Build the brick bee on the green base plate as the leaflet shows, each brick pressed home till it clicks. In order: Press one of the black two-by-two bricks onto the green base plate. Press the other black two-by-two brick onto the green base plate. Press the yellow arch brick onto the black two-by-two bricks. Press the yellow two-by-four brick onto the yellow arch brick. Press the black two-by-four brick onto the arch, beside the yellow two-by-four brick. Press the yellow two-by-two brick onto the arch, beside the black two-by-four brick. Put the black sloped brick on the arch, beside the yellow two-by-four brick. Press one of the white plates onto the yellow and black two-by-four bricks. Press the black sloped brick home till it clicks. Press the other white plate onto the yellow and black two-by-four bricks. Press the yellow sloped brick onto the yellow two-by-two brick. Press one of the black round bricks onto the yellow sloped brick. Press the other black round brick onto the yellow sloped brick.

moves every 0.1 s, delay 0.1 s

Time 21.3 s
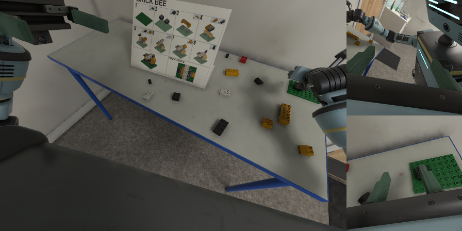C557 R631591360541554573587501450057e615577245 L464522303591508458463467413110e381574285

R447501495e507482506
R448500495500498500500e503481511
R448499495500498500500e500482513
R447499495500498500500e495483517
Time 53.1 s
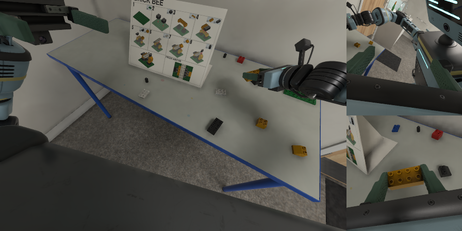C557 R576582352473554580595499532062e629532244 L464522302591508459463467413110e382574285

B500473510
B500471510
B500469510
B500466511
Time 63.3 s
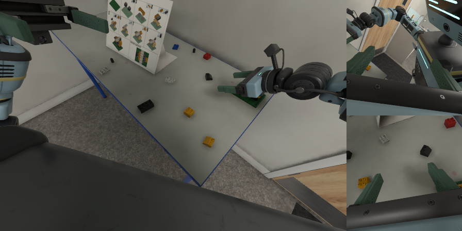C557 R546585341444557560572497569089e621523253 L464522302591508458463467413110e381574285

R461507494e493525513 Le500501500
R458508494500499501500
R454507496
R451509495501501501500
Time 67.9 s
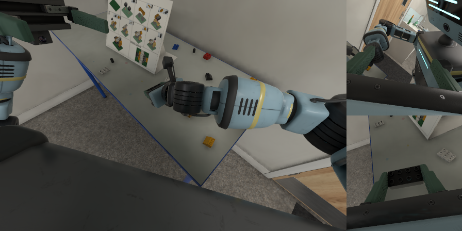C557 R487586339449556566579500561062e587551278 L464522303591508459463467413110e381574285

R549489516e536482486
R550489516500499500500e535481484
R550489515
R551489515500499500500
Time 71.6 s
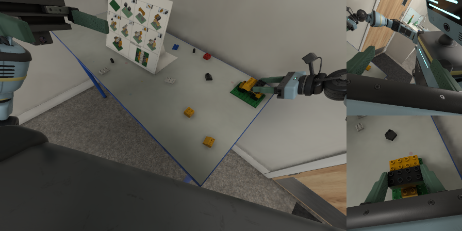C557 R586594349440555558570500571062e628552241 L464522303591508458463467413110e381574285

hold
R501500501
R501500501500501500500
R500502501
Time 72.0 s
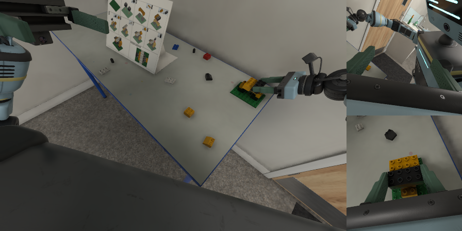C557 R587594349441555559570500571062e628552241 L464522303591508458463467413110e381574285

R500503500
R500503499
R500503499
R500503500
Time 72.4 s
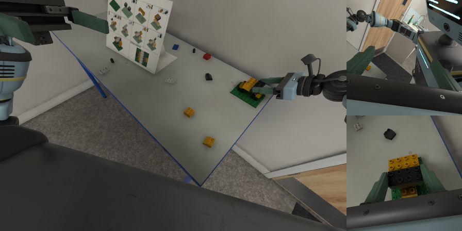C557 R587595349441555559571500571062e628552241 L464522303591508459463467413110e381574285

R500502501
R501503501
R501503499
R500507498499500500500
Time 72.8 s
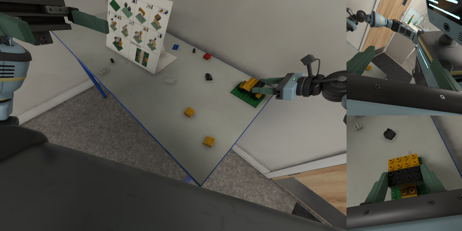C557 R587595349441555559571500571062e628553241 L464522303591508459463467413110e381574285

R500512498498500499500
R499516498
R499517498497499498500
R499517497
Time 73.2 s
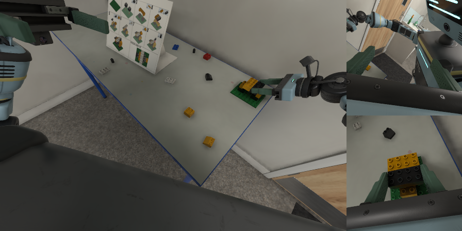C557 R587596350441555559571500571062e628553242 L464522303591508459463467413110e381574286

R499516498
R500509499498500500500
R500503499499500500500
R500502500
hold
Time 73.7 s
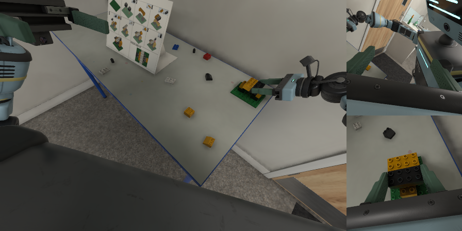C557 R587596349441555559571500571062e628553241 L464522303591508458463467413110e381574285

R500501500500500500500
hold
R500501500500500500513
hold
hold
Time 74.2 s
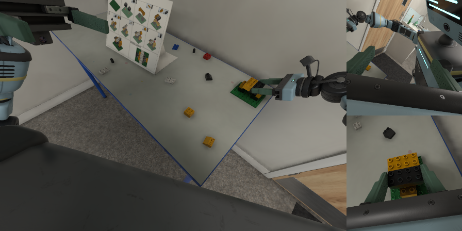C557 R587596349441555559571500571075e628553241 L464522303591508458463467413110e381574285

R500500500
R500498500
R500487500
R498474499
R486469496
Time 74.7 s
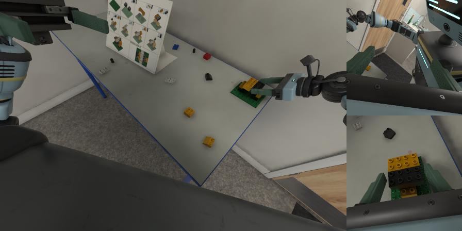C557 R587592349441555559571500571075e629551241 L464522303591508458463467413110e381574285

R472473492e505479497
R460486489
R453498486
R448505485
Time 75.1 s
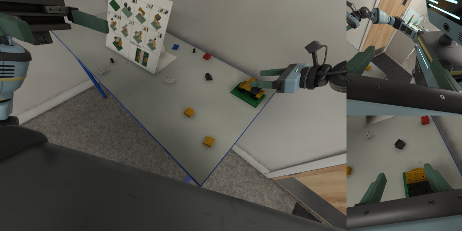C557 R574584345441555559571500571075e630544240 L464522303591508458463467413110e381574285

R448505485
R448506485
R449505485e489481519
R452505485
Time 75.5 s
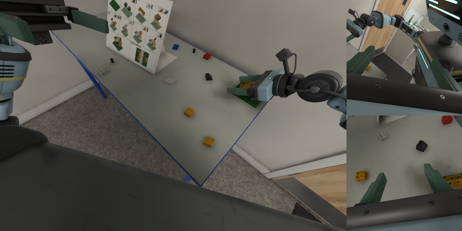C557 R552586339441555559571500571075e627537246 L464522302591508458463467413110e381574285

R455505486
R455506486499500500500
R452507486
R452508487e481528519
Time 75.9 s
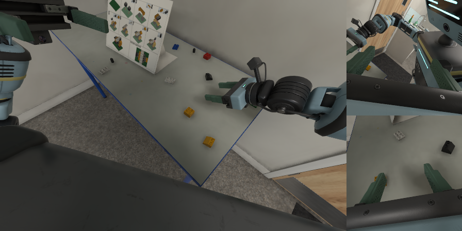C557 R531588332441556558570500571075e621543254 L464522302591508458463467413110e381574285

R455511487e480527518
R466515490e483524513
R481518494
R492514497
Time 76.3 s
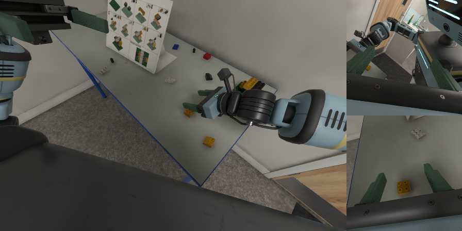C557 R515594327441556558571500571075e614553259 L464522302591508458463467413110e381574285

R497507499
hold
hold
R500502500500499500482
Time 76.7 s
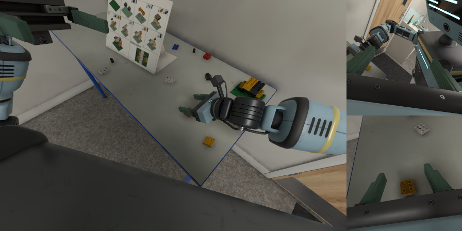C557 R513597327441556558571500571075e613555259 L464522302591508459463467413110e381574285

R500510498500498500500
R500519497500497500500
R500521497
R500517499
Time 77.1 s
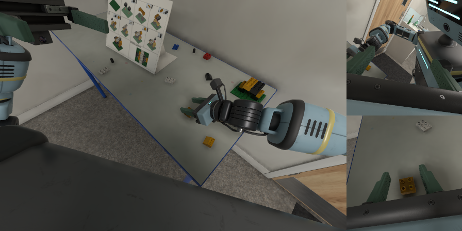C557 R513602326439556557568500573057e613559258 L464522302591508458463467413110e381574285

R500510499e499503500
Re500498501
R500500500
R500500500500499500500
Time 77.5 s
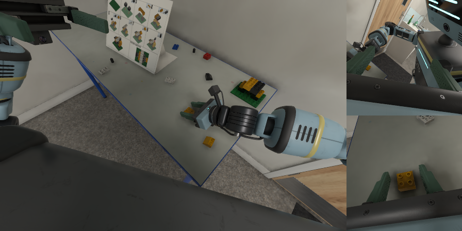C557 R513605326439556557568500573057e613559258 L464522302591508458463467413110e381574285

hold
hold
R500500500500500500460
R500500500500500500460
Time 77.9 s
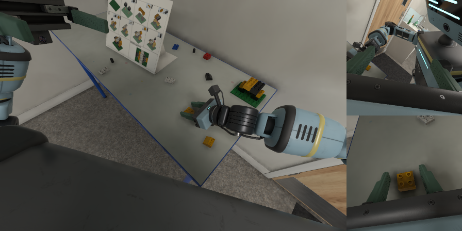C557 R513605326439556556568500574057e613559259 L464522302591508458463467413110e381574285

R500500500500500500460
R500500500500500500460
hold
hold
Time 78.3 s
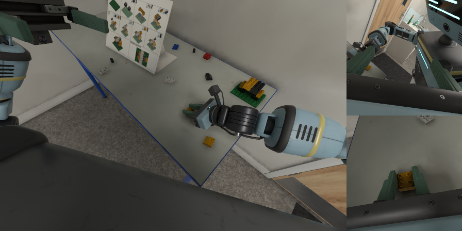C557 R513605326439556556568500574030e613559259 L464522302591508459463467413110e381574285

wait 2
R500486500
R501472501
R508462504
R518461509e511463498
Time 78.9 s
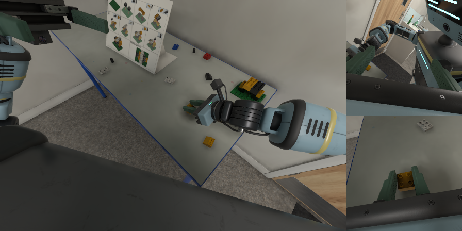C557 R515595327439556556568500573030e615552259 L464522302591508458463467413110e381574285

R532472516500501500500e513462493
R544486521
R547493522
R546495522500501500500
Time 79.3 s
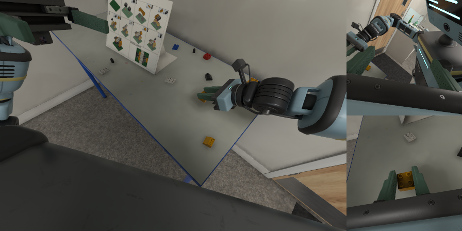C557 R531588335439556557568500573030e621537255 L464522303591508459463467413110e381574285

R545494521e511494486
R547494520500501499500e513517483
R551496516
R553496512500501500500
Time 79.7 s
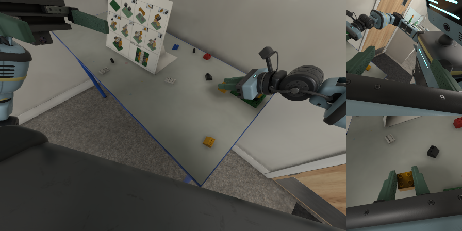C557 R551585343441556557569500572030e626540248 L464522302591508459463467413110e381574285

R554493507
R554494501
R555493496
R554494490500501500500
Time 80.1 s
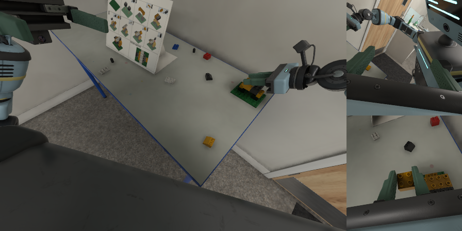C557 R572582344441556558570500571030e629543241 L464522302591508459463467413110e381574285

R551496487
R548500486e509500478
R537507489
R522513494
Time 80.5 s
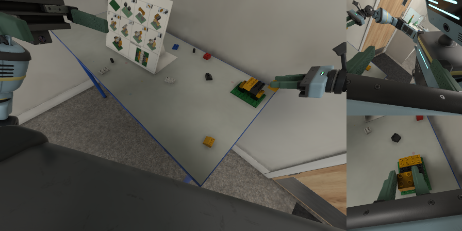C557 R595582339441556559571500571030e634545230 L464522302591508459463467413110e381574285

R510513497
R503507499
hold
hold
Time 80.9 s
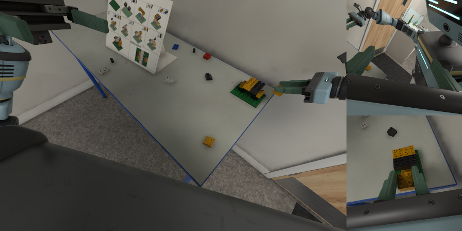C557 R597585338441556559571500571030e635547229 L464522302591508459463467413110e381574285

hold
hold
R495501506
R490502512
R487503514501500501500
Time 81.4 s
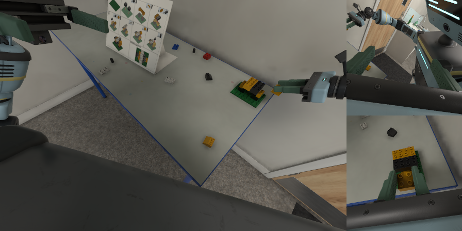C557 R595586340441556559571500571030e634547232 L464522302591508459463467413110e381574285

R489503512
R493503507
R497504504
R498508502
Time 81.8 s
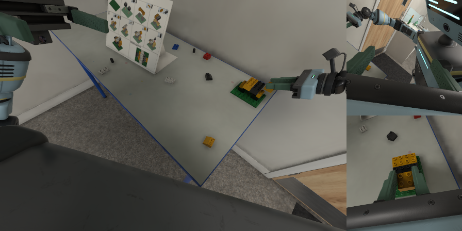C557 R592587344441555559571500571030e632549235 L464522302591508458463467413110e381574285

R499511501
R499511500
R500508500
R500504501
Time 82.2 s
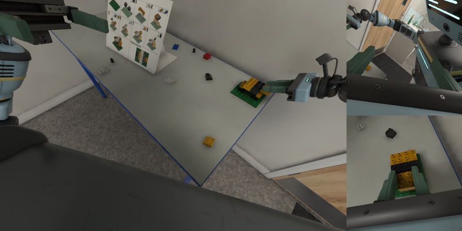C557 R591591344441555559571500571030e631551236 L464522302591508459463467413110e381574285

hold
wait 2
R500501500
R499503500499501500500
R499504499
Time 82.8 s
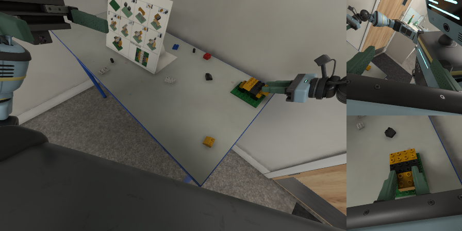C557 R592592344441555559571500571030e631551236 L464522302591508459463467413110e381574285

R499504499
R500503500
R500502501
R501503500
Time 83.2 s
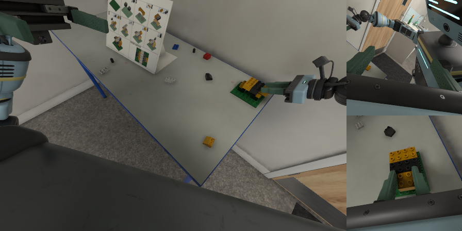C557 R591593344441555560571500570030e631551236 L464522302591508459463467413110e381574285

R501504499499499500500
R500506499
R500509499498500499500
R499510499
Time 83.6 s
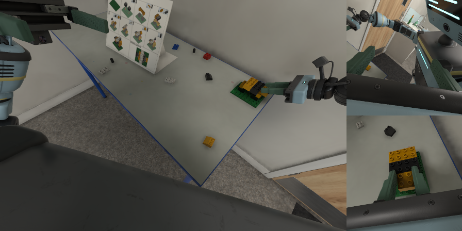C557 R591594344441555559571501570030e631552236 L464522302591508458463467413110e381574285

R500512498498500499500
hold
R500511498
R500507499
R500503500499500500500
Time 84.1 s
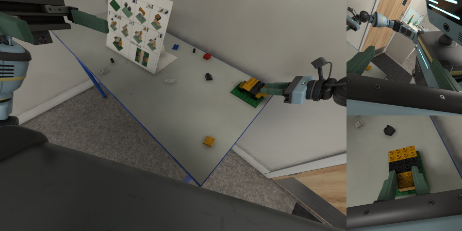C557 R592594345441555559571500570030e631552236 L464522303591508459463467413110e381574286

R500502500
hold
hold
R500500500500500500500
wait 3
R500500500500500500527
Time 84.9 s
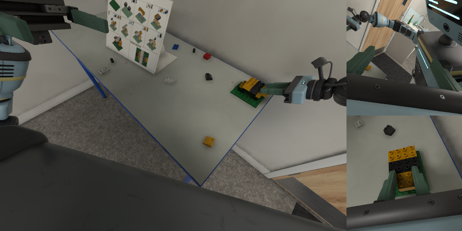C557 R591594344441555559571500570030e631552236 L464522302591508458463467413110e381574285

hold
hold
hold
R500496500
